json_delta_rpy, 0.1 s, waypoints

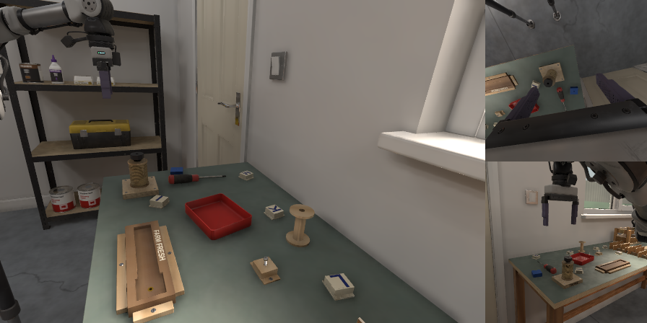R 478 197 1090, 0 0 -100, 0 100 0, 110. Base. Camera 527 -677 1170, 40 85 -34, 91 -41 5

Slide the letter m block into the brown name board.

{"arm": {"position": {"x": 68.7, "y": -16.2, "z": -33.7}, "grip": 0.64}, "base": {"forward": 0.9, "left": 0.0, "turn_left": 0.0}}
